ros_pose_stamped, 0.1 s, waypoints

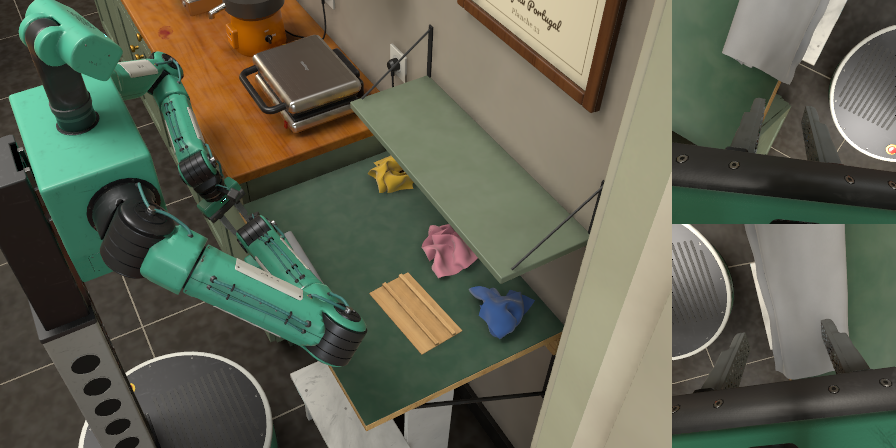R 375 -80 62, 24 15 -96, 97 -1 24, 72. L 344 103 94, 32 -18 -93, -93 -25 -27, 38. Base. Camera 25 -1251 1504, 28 63 -72, 89 -45 -5
right_pose: {position: {x: 0.3754, y: -0.0797, z: 0.0624}, orientation: {x: 0.698, y: 0.703, z: 0.137, w: 0.033}}
right_gripper: {position: 0.0719}
left_pose: {position: {x: 0.3441, y: 0.1033, z: 0.0935}, orientation: {x: -0.770, y: 0.610, z: -0.184, w: 0.031}}
left_gripper: {position: 0.0375}
base: {forward: 0.0000, left: 0.0000, turn_left: 0.000}

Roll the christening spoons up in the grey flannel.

right_pose: {position: {x: 0.3968, y: -0.0645, z: 0.0628}, orientation: {x: 0.703, y: 0.703, z: 0.111, w: 0.000}}
right_gripper: {position: 0.0759}
left_pose: {position: {x: 0.3570, y: 0.1173, z: 0.1100}, orientation: {x: -0.805, y: 0.572, z: -0.157, w: -0.007}}
left_gripper: {position: 0.0381}
base: {forward: 0.0001, left: 0.0001, turn_left: 0.000}
